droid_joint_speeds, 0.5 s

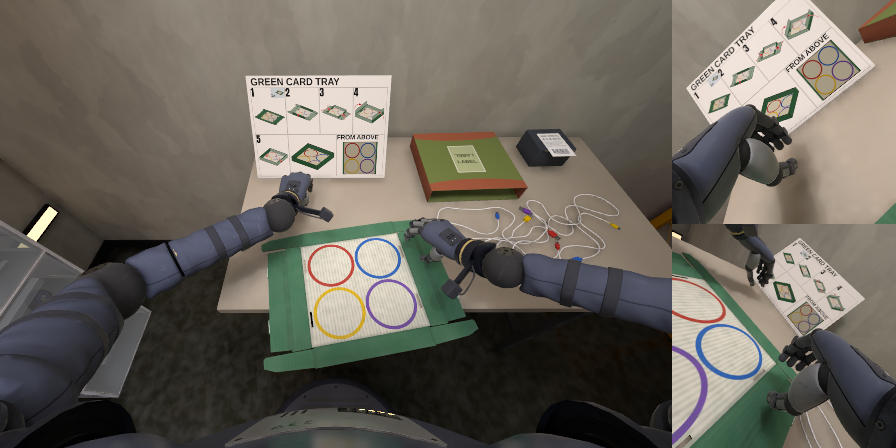R joints 47 66 -88 113 -11 -20 77, 483 -204 862, 30 18 -94, 77 53 35, 46, tips 15 16 125, 21 77 126, 4 77 125, -12 78 122, -28 79 109. L joints 44 26 -71 82 -10 -45 75, 663 85 856, 43 -6 -90, -89 13 -44, 20, tips 15 -29 124, 21 -64 126, 4 -64 125, -12 -65 122, -28 -67 109. Torso joints 761. Base. Head 0 54. Camera 123 0 1463, 58 0 -81, 0 -100 0

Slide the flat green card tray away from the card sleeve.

[0.06, 0.55, -0.23, 0.03, -0.15, 0.91, -0.23, 0.52, 0.000, 0.000, 0.000, 0.000, 0.000, 0.000, 0.000, 0.000, 0.000, 0.000, 0.000, 0.000, 0.000, 0.000, 0.000, 0.00, 0.00, 0.00, 0.00, 0.00, 0.00, 0.00, 0.79, 0.000, 0.000, 0.000, 0.000, 0.000, 0.000, 0.000, 0.000, 0.000, 0.000, 0.000, 0.000, 0.000, 0.000, 0.000, 0.000, 0.000, 0.000, 0.000, 0.00, 0.00]
